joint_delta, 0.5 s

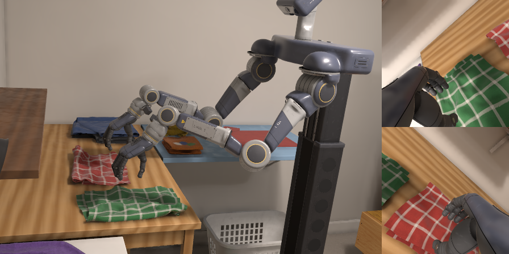R joints 10 43 -18 67 10 -71 5, 658 -183 944, 0 0 -100, 100 5 0, 50, tips 15 14 124, 21 79 125, 4 79 125, -13 80 122, -28 81 109. L joints 9 48 -40 65 13 -71 27, 654 97 943, 0 0 -100, -100 2 0, 51, tips 14 -14 124, 21 -79 125, 4 -80 125, -12 -80 121, -28 -82 110. Torso joints 653. Base. Camera 872 1409 1493, -29 -92 -27, -96 28 9

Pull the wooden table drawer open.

R500502501493502504498501t500500500i500500499m500501500r500500500l500500500 L496503500492500503501501t500500500i500500499m500500500r500500500l500500500 B446590498
